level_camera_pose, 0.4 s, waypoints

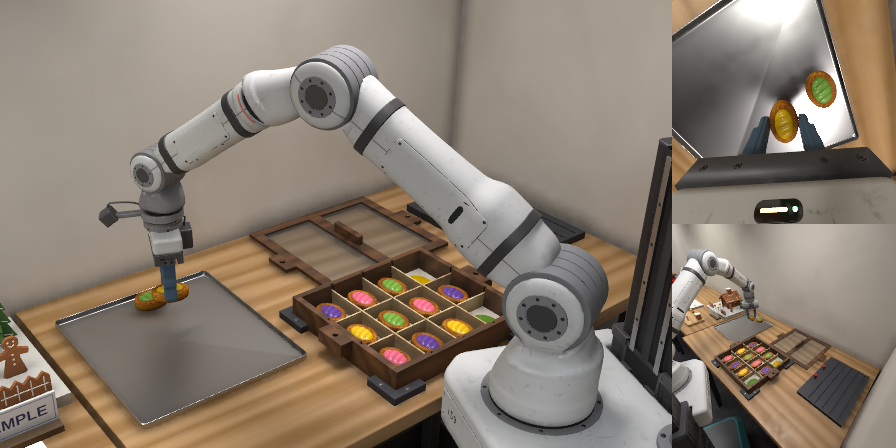R -277 795 1298, 0 100 0, -28 0 96, 39. Base. Camera 869, 1 46 89, 100 -1 0
R431699575500600500472500596039 B500500500

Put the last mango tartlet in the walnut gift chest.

R453694581500600500494500600037
